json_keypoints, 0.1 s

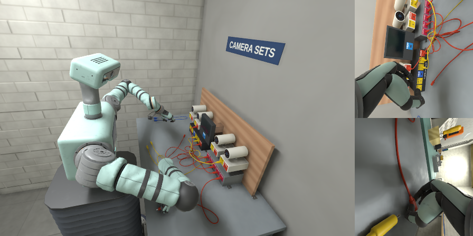R 265 -189 0, -47 -10 -88, 21 -98 0, 2, tips 15 28 90, 15 48 91, 5 36 59. L 412 306 193, 21 44 -88, -91 43 0, 12, tips 14 -22 91, 14 -57 92, 5 -37 62. Base. Camera 181 -668 779, 25 84 -48, 96 -26 5
{"right": {"points": [321.1, -176.5, 105.0, 262.3, -178.0, -0.2, 266.9, -199.2, -0.2], "thumb": [14.7, 28.1, 89.7], "index": [15.4, 48.4, 90.7], "middle": [5.2, 36.3, 58.7]}, "left": {"points": [387.4, 253.5, 298.5, 398.0, 312.7, 193.4, 426.8, 299.1, 193.5], "thumb": [14.3, -22.4, 90.6], "index": [14.3, -56.6, 91.5], "middle": [5.5, -37.0, 61.9]}, "base": [0.0, 0.0, 0.000]}

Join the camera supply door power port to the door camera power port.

{"right": {"points": [321.2, -176.0, 113.7, 262.5, -178.3, 8.6, 266.7, -197.8, 8.6], "thumb": [16.8, 42.8, 81.6], "index": [18.4, 34.3, 82.6], "middle": [5.2, 36.4, 55.7]}, "left": {"points": [387.4, 253.4, 298.5, 398.0, 312.6, 193.4, 426.8, 299.0, 193.5], "thumb": [14.3, -22.4, 90.3], "index": [14.0, -56.7, 91.6], "middle": [5.5, -36.6, 61.5]}}
